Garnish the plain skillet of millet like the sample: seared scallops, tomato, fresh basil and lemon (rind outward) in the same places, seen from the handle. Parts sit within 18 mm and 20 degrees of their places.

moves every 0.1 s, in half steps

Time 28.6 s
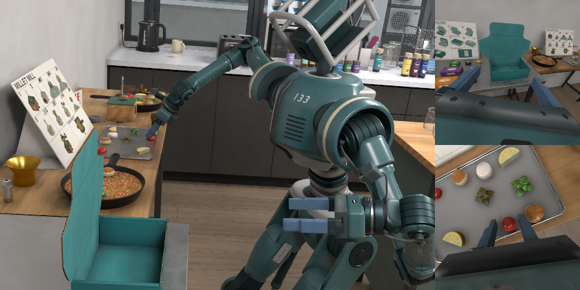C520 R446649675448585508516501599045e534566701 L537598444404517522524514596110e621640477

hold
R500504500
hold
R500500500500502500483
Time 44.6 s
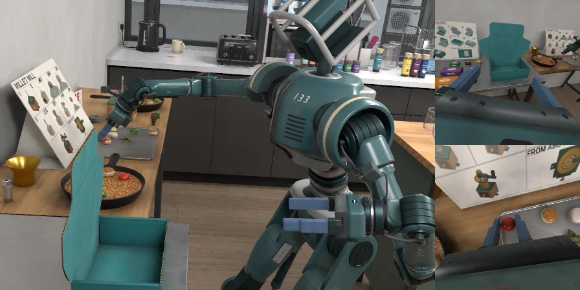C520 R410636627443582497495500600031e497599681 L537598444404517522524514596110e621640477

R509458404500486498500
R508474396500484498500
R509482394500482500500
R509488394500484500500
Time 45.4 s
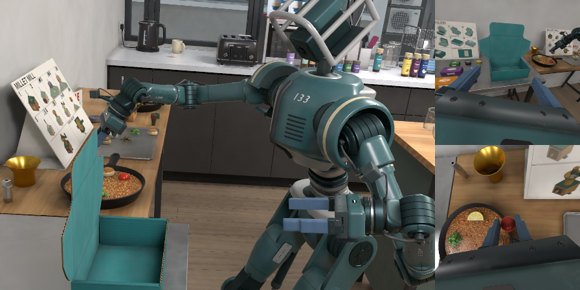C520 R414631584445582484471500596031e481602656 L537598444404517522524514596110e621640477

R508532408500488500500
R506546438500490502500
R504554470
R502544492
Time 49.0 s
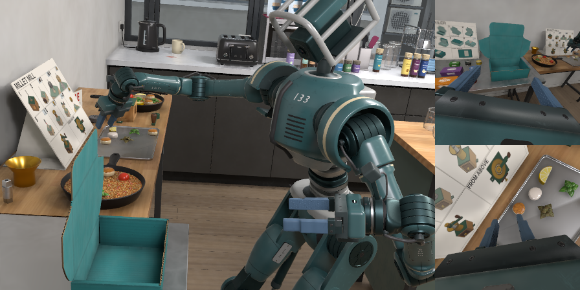C520 R411632646462585536568500573038e490598672 L537598444404517522524514596110e621640477

R496508583500536500500
R496510583500536500500
R495512587500536500500
R495514589500536500500
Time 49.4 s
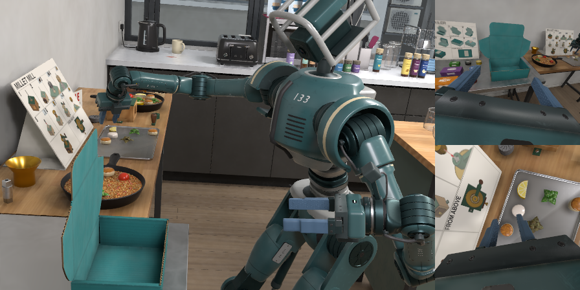C520 R410634664473585545586500551038e491598674 L537598444404517522524514596110e621640477

R496520593502534500500
R496524591502532500500
R497528579502528500500
R497530558500520500500
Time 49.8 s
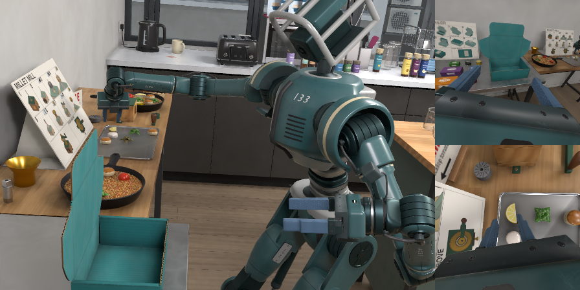C520 R409639684485585551596500528038e490598673 L537598444404517522524514596110e621640477

R497528534500512500500
R499522516502508500500
R499514506
hold
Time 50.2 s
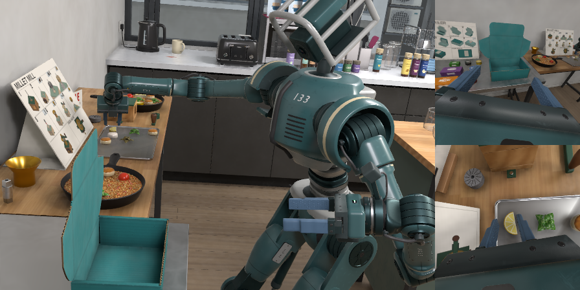C520 R409644689489585552598500522038e489599672 L537598444404517522524514596110e621640477

R500500500
hold
R500500500
R500510498
R502518498
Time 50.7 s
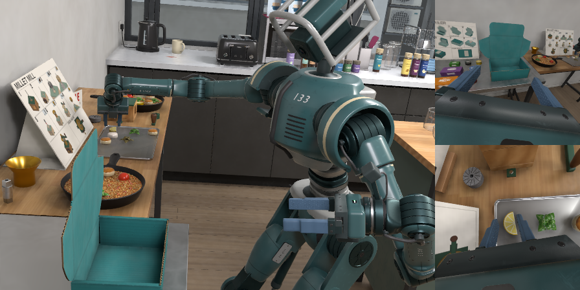C520 R409646689489585552598500522038e489599672 L537598444404517522524514596110e621640477

R500520498
R500516498
R500512498
R500504500
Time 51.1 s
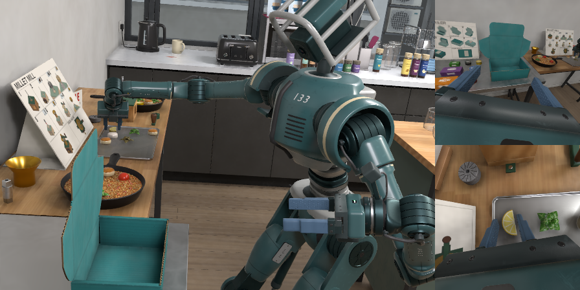C520 R409649688488585552598500522038e490601671 L537598444404517522524514596110e621640477

hold
R500498500500500500484
hold
R500500500
hold
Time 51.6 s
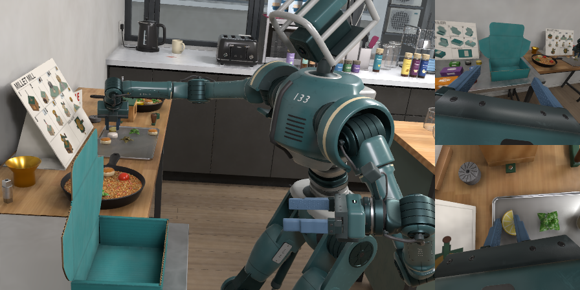C520 R409649688488585552598500522027e490601671 L537598444404517522524514596110e621640477

hold
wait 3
R500480500
R501458496500498500500
R506444479498486502500
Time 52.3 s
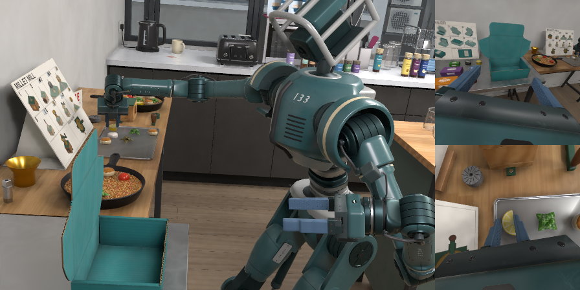C520 R409646688488585552598500522026e490599672 L537598444404517522524514596110e621640477

R513444456498474500500
R518458442500468500500
R519472432498464500500
R519482434498462498500
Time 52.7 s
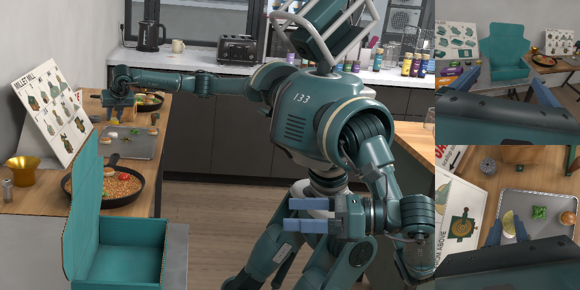C520 R412635676476585547590501544026e495597679 L537598444404517522524514596110e621640477

R519488436498464498500
R516490438498464498500
R516492440498464500500
R518492442500462500500
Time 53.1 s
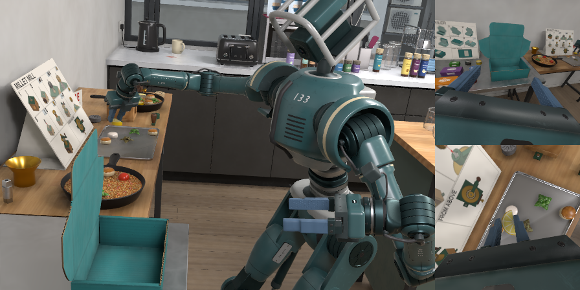C520 R416632663465586538574500567026e498596682 L537598444404517522524514596110e621640477

R517494444500462500500
R515494446498464498500
R515494446498464498500
R515496446500464500500
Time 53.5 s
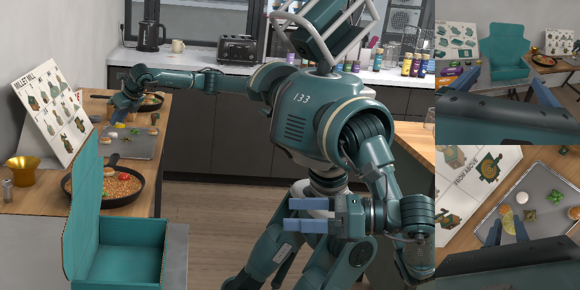C520 R419631651457586526552500585026e500595684 L537598444404517522524514596110e621640477

R514496448500464500500
R514496450500464500500
R514496450498464500500
R516496450498462500500
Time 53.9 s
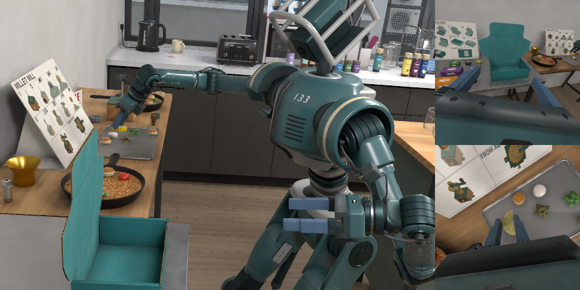C520 R423630639451586513527500596026e501595685 L537598444404517522524514596110e621640477

R516496450500462500500
R514498452500464500500
R514498450500464500500e498494500
R514498450500464500500
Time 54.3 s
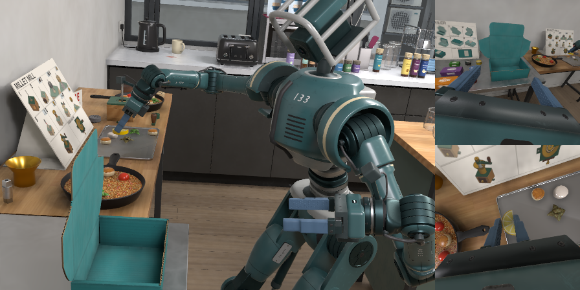C520 R426629628450586499498500600026e501594686 L537598444404517522524514596110e621640477

R516496450500464500500
R516498450500464500500
R516498452500464500500
R516498452498464500500
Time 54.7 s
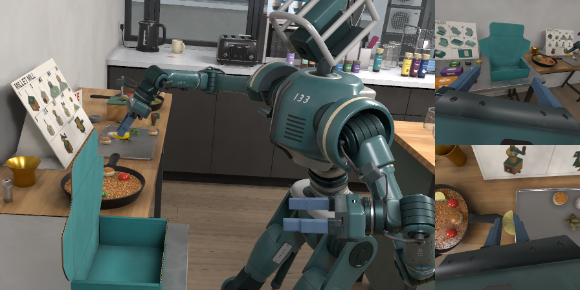C520 R429629619451586487474500597026e500594685 L537598444404517522524514596110e621640477

R516498452500464500500
R514498450500462500500
R514498450500462500500
R516498450500464502500
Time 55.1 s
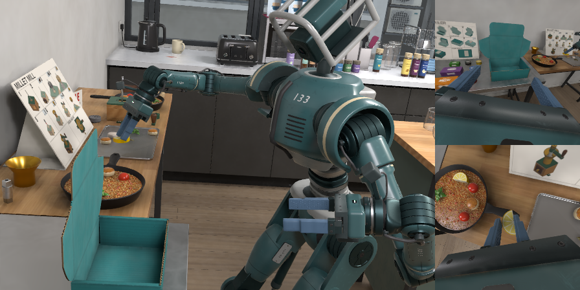C520 R433629607458587473445500584026e498596682 L537598444404517522524514596110e621640477

R518498449498464502500
R518500449498464500500
R516500448500464500500
R516500448500464500500
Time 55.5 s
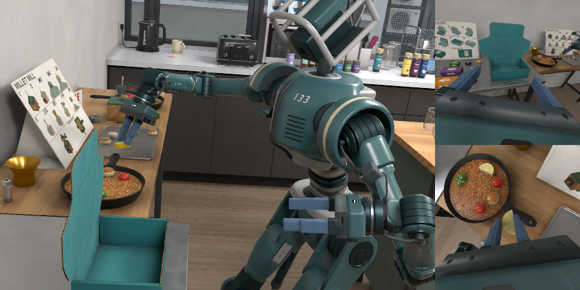C520 R436628597466586463427500568026e494598678 L537598444404517522524514596110e621640477

R519502447500464500500
R519502445498464502500
R519502443498464502500
R519504443500464500500
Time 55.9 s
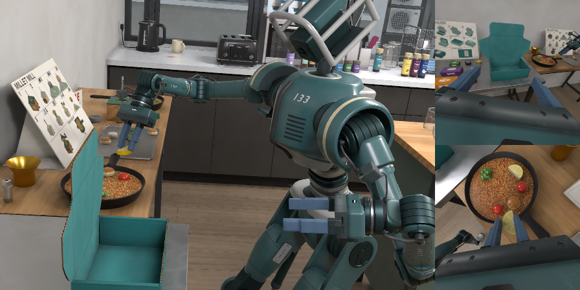C520 R441629583479586453409500542026e490601671 L537598444404517522524514596110e621640477

R520506441500464500500
R521508437498464502500
R521510435498464502500
R523516433498464500500
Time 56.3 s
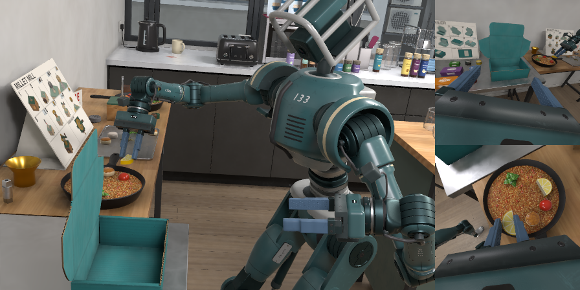C520 R445630569492585448401500515026e484604661 L537598444404517522524514596110e621640477

R523524435498466500500
R516536450498472502500
R510546471500480502500
R504542489500490500500
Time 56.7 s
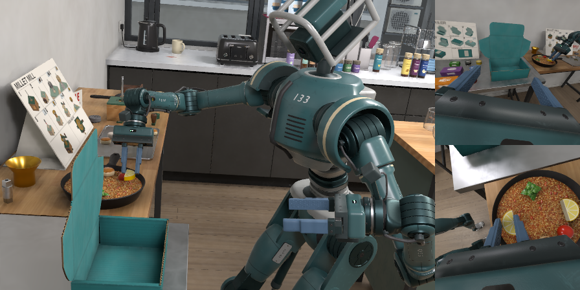C520 R449637559503585447400500495026e482608652 L537598444404517522524514596110e621640477

R503532496
R500516500
hold
hold
